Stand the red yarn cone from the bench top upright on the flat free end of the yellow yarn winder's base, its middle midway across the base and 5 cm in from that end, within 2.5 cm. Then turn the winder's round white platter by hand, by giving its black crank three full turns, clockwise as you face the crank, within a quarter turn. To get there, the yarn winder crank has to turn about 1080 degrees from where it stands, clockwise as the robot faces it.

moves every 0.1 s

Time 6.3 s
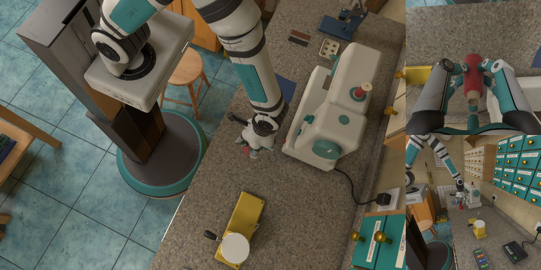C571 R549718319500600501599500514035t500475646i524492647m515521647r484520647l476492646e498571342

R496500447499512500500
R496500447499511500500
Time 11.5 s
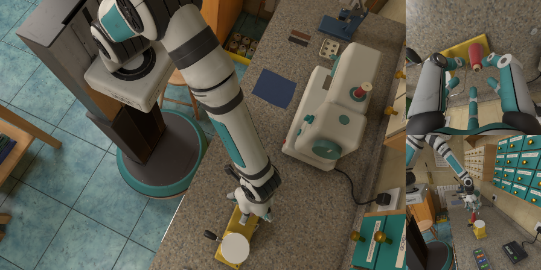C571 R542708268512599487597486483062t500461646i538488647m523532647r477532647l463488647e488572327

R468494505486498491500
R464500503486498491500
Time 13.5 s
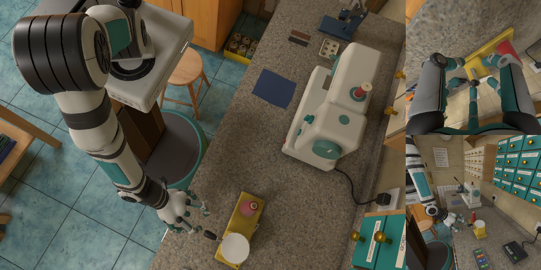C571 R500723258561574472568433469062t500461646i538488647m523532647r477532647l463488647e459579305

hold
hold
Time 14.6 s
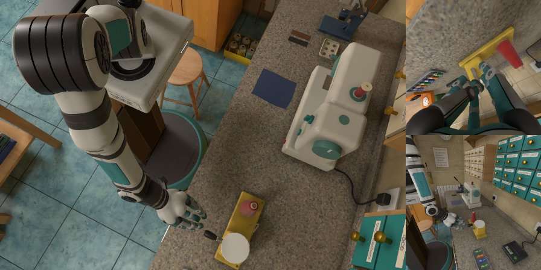C571 R500723258561574472567433469035t500523632i526496655m515521655r486524655l473498655e459579305

R500499501t500492506i494499478m497496478r502494478l506498478
Rt500479514i499497462m500499461r498498461l502495462
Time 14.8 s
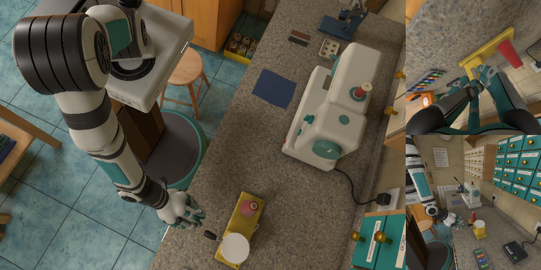C571 R500723258561574472567433469024t500521634i517498647m511516649r491517648l482499647e459579305

Rt500484510i508494462m505506460r495503460l492493462
Rt500485510i510495475r497506472
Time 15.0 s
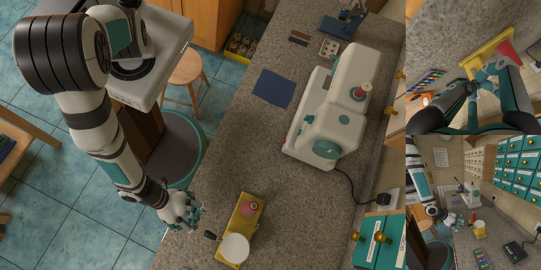C571 R500723258561574472567433469022t500517636i516496627m513514629r487515629l483496627e459579305

Rt500492505m500504486r499503487
Rt500493504m501503497r498504496
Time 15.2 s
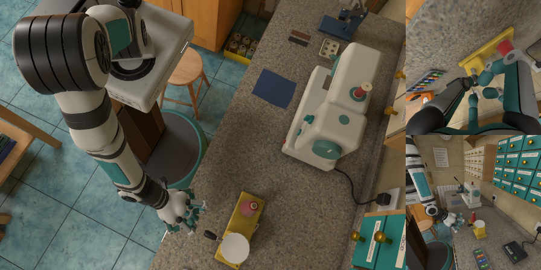C571 R500723258561574472567433469020t500506644i524492610m515520609r486519609l476493609e459579305

Ri502499498m501501499l499499499
R504500499t500496502
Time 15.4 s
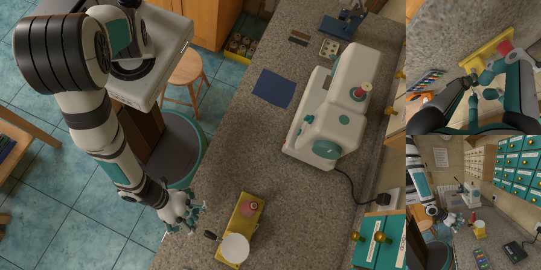C571 R500723258561574472567433469019t500501646i525492609m515521609r485521608l475492609e459579305

R513501495r499501500
R521501492
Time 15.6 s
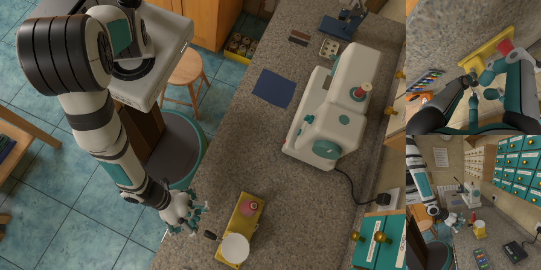C571 R503724257561574472567433469019t500500647i526491608m516521608r485522608l475492608e460580304

R524501489
R521499487
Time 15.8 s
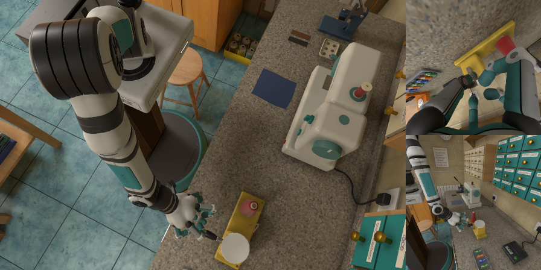C571 R507724255561574472567433469020t500500647i526491608m516521608r484522608l475492608e464581304

R515497487
R507494486
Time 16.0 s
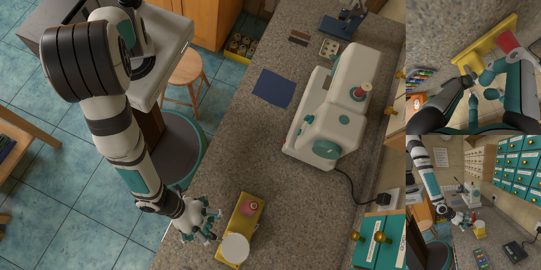C571 R512724251561574472567433469020t500500647i526491608m516521608r484522608l475492608e466582304

R498494483
R491496480
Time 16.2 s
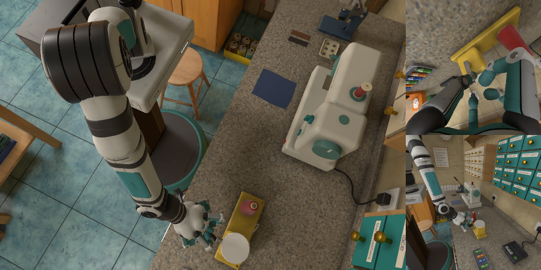C571 R512723249561574472567433469020t500500647i526491608m516521608r484522608l475492608e465582303

R487501475
R487508474
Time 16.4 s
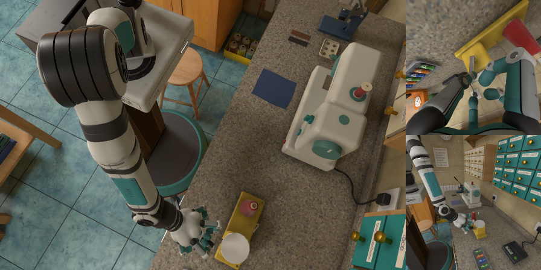C571 R510722244561574472567433469020t500499647i526491608m516521608r484522608l475492608e464584301

R488514476
R490520481
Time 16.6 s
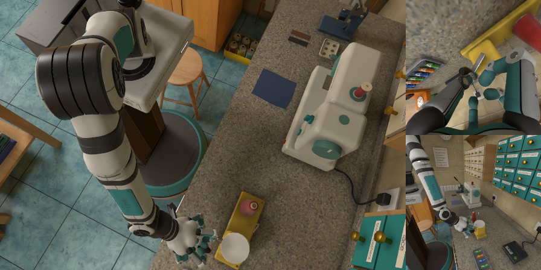C571 R507726236561574472567433469020t500501646i526491608m516521608r484522608l475492608e462588298

R492526487t500499500
R496529494
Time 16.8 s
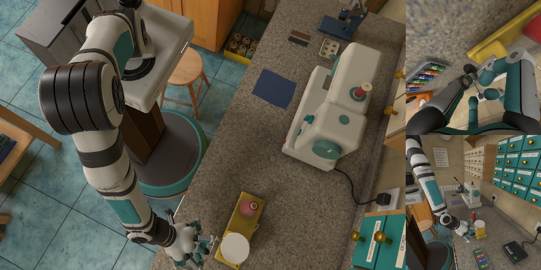C571 R505732233561574472567433469021t500502645i526491608m516521608r484522608l475492608e461593294

R500529502t500497501
R504528509t500496502
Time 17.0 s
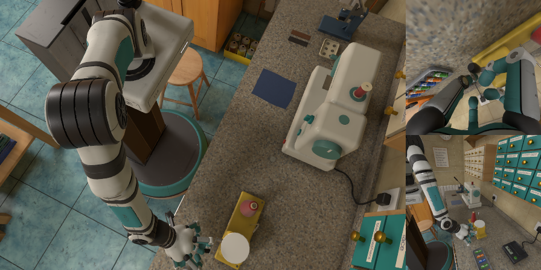C571 R505738233561574472567433469021t500503645i526491608m516521608r484522608l475492608e462598290

R507526515
R509521521
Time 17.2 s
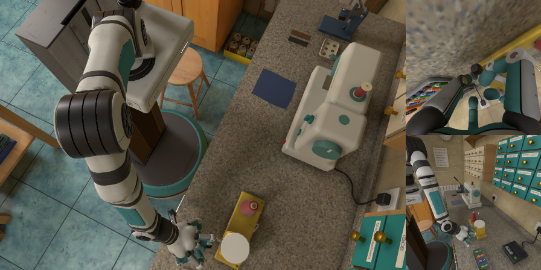C571 R507744235561574472567433469020t500501645i526491608m516521608r484522608l475492608e463602288

R511514526t500497502
R512507529t500497502
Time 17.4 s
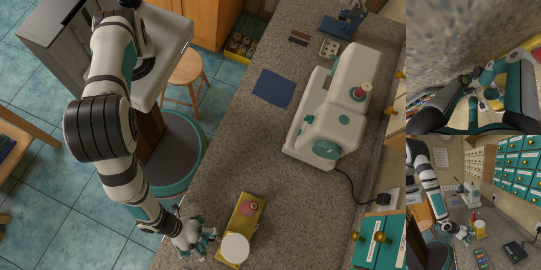C571 R509748241561574472567433469020t500501646i526491608m516521608r484522608l475492608e466604288

R513499530t500497502
R512491528
